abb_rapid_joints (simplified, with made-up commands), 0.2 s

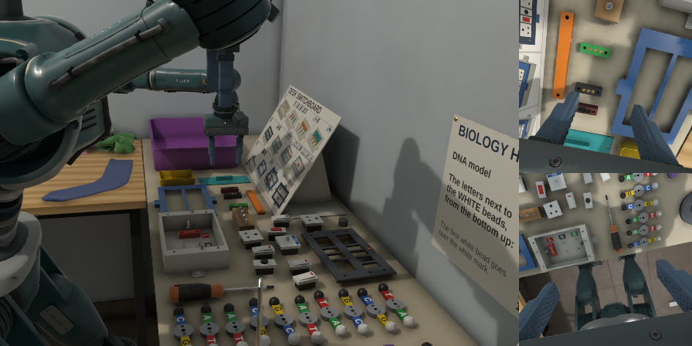R joints 120 25 -86 106 -59 98 -96, 349 -50 389, 0 0 -100, 0 -100 0, 110. L joints 54 64 -57 103 -104 93 -57, 439 349 125, 0 -1 -100, -100 1 0, 59. Torso joints 404. Base. Camera 203 -884 562, 24 90 -35, 97 -25 4
T_ROB_R: MoveAbsJ [120.2,25.2,-86.4,105.8,-58.9,97.7,-96.3], v10, fine, tool0;
T_ROB_R: g_MoveTo 110.0;
T_ROB_L: MoveAbsJ [53.9,64.2,-56.5,102.7,-104.0,92.9,-57.1], v10, fine, tool0;
T_ROB_L: g_MoveTo 58.8;
Set_torso [404.3];
Set_base [0.0,0.0,0.0];

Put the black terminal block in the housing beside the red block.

T_ROB_L: MoveAbsJ [52.2,63.1,-57.6,96.1,-106.1,89.0,-62.4], v200, fine, tool0;
